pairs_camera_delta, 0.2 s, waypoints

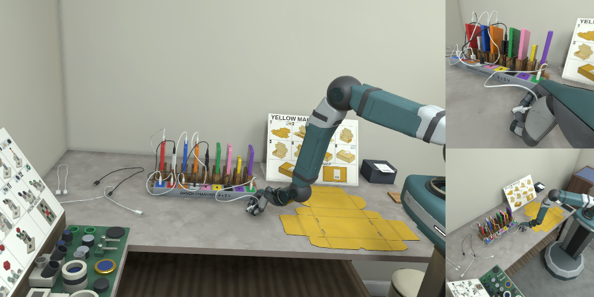R 97 234 1374, -64 72 26, -12 -42 90, 0, tips 18 37 106, 19 56 107, 7 45 63. Base. Camera 707, 10 -93 -37

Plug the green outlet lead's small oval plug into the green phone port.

position x=+4 y=+1 z=+2 rotation rx=+1.9 ry=-2.0 rz=-8.3 thumb thumb_x=+0 thumb_y=+7 thumb_z=-3 index index_x=+1 index_y=-7 index_z=-4 middle middle_x=+0 middle_y=+0 middle_z=+0 | base forward=+0 left=+0 turn_left=+0.0
